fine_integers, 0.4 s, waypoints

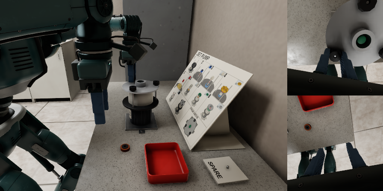R 392 -266 217, 0 1 -100, 1 -100 -1, 50. L 460 87 180, 0 0 -100, -26 -97 0, 24. Base. Camera 462 -614 404, 6 92 -40, 100 -6 0
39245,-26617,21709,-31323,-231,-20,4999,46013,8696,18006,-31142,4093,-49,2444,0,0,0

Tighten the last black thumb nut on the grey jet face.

39233,-26629,21666,-31324,-230,-11,4999,46016,8696,18006,-26124,17435,-13,39,8,1,0
